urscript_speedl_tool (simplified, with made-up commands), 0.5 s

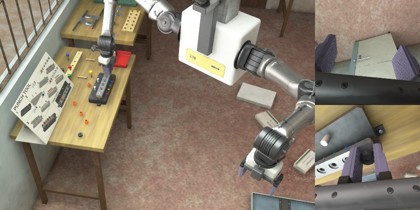R -242 1354 1664, 0 100 0, 45 0 89, 22. L 332 991 694, 0 100 0, 78 0 -62, 94. Base. Camera 1428, 2 70 72, 100 -2 0

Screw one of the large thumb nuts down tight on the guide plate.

right: speedl(in_tool([0.000, 0.002, 0.000, 0.00, 0.00, 1.60]), a=5)
right: rq_move(254)
left: speedl(in_tool([0.000, 0.000, 0.000, 0.00, 0.00, 0.00]), a=5)
left: rq_move(0)
set_base([0.000, 0.000, 0.000])
